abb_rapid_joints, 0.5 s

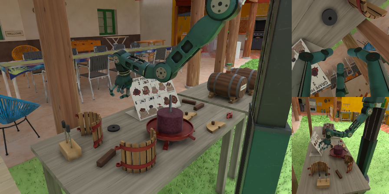R joints 10 35 73 -13 -112 -5, 623 -144 246, 54 -25 -80, 83 0 56, 40, tips 0 -29 153, 24 14 152, -24 14 152. Torso joints 811. Base. Camera 43 811 619, 36 -87 -34, -92 -38 -1
MoveAbsJ [10.0,34.7,73.0,-13.1,-112.0,-5.4], vmax, fine, tool0;
g_MoveTo 39.9;
Set_thumb [0.0,-28.6,152.6];
Set_index [24.1,13.9,152.3];
Set_middle [-24.5,14.1,152.3];
Set_torso [811.0];
Set_base [0.0,0.0,0.0];

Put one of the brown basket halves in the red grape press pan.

MoveAbsJ [10.3,33.8,75.1,-13.1,-112.9,-6.0], vmax, fine, tool0;
g_MoveTo 40.6;
Set_index [24.7,13.7,152.4];
Set_middle [-24.6,14.6,152.4];
Set_base [83.1,6.8,9.6];
